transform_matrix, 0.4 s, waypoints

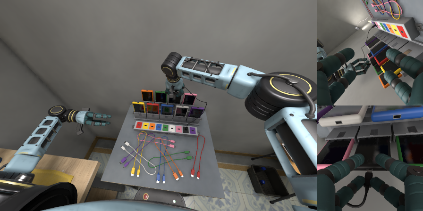R 601 -25 220, 36 -15 -92, 12 99 -12, 14, tips 19 -15 131, 19 15 131, -19 7 128, -19 -15 131. L 408 323 155, 11 -97 -21, 58 23 -78, 42, tips 19 29 131, 19 -29 131, -19 -29 131, -19 29 131. Base. Camera 132 12 621, 66 8 -75, 13 -99 0
right matrix: -0.925 0.125 0.360 0.601 0.073 0.985 -0.154 -0.025 -0.374 -0.117 -0.920 0.220; gripper: 0.014; thumb: 0.019 -0.015 0.131; index: 0.019 0.015 0.131; middle: -0.019 0.007 0.128; ring: -0.019 -0.015 0.131
left matrix: -0.807 0.581 0.107 0.408 0.037 0.230 -0.972 0.323 -0.590 -0.780 -0.207 0.155; gripper: 0.042; thumb: 0.019 0.029 0.131; index: 0.019 -0.029 0.131; middle: -0.019 -0.029 0.131; ring: -0.019 0.029 0.131
base: 0.000 0.000 0.000

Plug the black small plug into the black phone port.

right matrix: -0.924 0.124 0.361 0.601 0.072 0.985 -0.154 -0.025 -0.375 -0.117 -0.920 0.215; middle: -0.019 -0.010 0.118; ring: -0.019 0.003 0.123
left matrix: -0.807 0.581 0.107 0.408 0.037 0.231 -0.972 0.324 -0.590 -0.780 -0.208 0.155
